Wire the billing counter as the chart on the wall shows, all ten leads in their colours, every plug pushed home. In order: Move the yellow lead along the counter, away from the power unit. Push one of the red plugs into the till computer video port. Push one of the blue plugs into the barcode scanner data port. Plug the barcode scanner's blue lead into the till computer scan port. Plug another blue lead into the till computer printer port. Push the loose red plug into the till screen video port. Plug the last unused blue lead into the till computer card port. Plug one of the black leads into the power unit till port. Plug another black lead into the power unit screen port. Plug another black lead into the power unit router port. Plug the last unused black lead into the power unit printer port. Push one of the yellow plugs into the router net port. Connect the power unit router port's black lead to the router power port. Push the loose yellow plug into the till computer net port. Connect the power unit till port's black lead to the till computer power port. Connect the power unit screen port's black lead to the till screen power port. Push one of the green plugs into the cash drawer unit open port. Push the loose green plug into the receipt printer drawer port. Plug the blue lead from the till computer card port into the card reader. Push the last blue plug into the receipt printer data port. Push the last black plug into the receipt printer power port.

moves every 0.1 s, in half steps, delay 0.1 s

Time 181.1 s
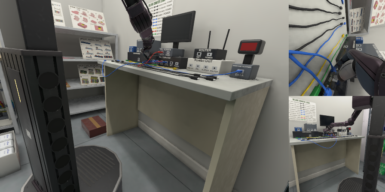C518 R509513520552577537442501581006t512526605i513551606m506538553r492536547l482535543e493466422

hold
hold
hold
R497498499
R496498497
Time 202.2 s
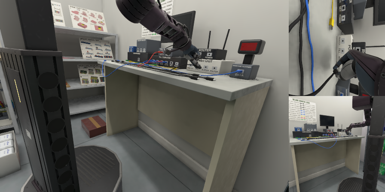C518 R566515422557577472544500590000t500534602i515545604m506538553r492536547l482535543e489469364

R498528501499506498500
R499524503
R498514501
hold
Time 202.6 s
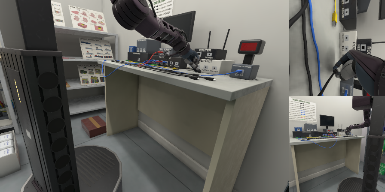C518 R566519422556577469548500588000t500534602i515545604m506538553r492536547l482535543e487471366

hold
R498500501
hold
hold
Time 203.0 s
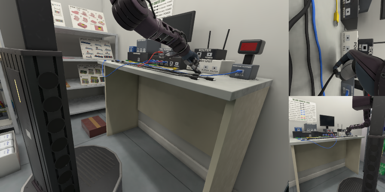C518 R566520422557577470547500588000t500534602i515545604m506538553r492536547l482535543e487472366

Rt513510498i501492496m500499502r500499501l500500501
Rt511497501i499503500m500500505r500499503l500499503
Rt510489502i498511501m500498507r500498507l501498506
Rt510489501i498511500m499499507l500499504
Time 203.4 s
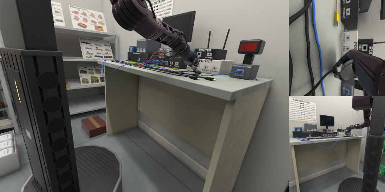C518 R566520422557577470547500588001t505530604i514549605m506537556r492535549l482534544e487472366

Rt507490500i498510500
Rt503495500i499504500r500499502l500500501
Rt501499500r500500502l501499502
R499498503i500499500
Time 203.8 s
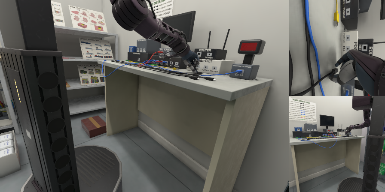C518 R566520422557577470547500588015t513520604i512559605m505536562r492534554l482533548e487472366

R499492503r500500501
R498486501500498500500t499501500l500500501
R497480499500492500500
R496478500500482500500
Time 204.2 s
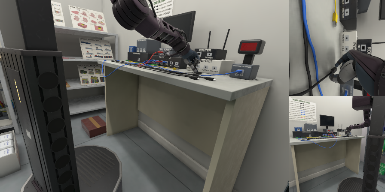C518 R566518422557577471546500589014t513521604i512558605m505536562r492534556l482532550e488470365

R495482498500472500500
R495488498500466500500
R496492495500462500500
R496492497500460500500
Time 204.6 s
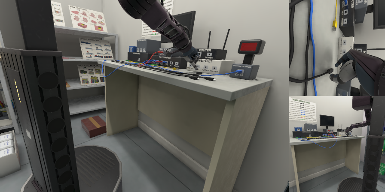C518 R565515422562576483526500597014t512521604i512558605m505536562r492534556l482532550e494462356

R496492497500460500500
R496492497500464500500
R496494497500472500500
R497496499501480502500
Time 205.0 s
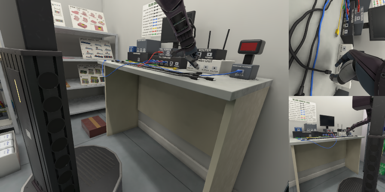C518 R565514422565576497504500600014t512521604i512558605m505536562r492534556l482532550e501452351

hold
R498498501500496500500
hold
hold
